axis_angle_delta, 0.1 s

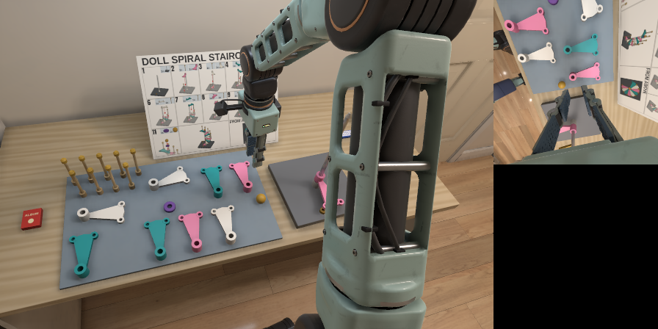R 498 -176 155, -1 -8 -100, 99 -11 0, 30. Base. Camera 62 152 770, 52 -37 -77, -47 -88 10

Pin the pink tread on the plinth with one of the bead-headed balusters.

position: 2.6 5.9 0.2; rotation: 0.48 -0.05 0.88 7.4
base: 0.0 0.0 0.0
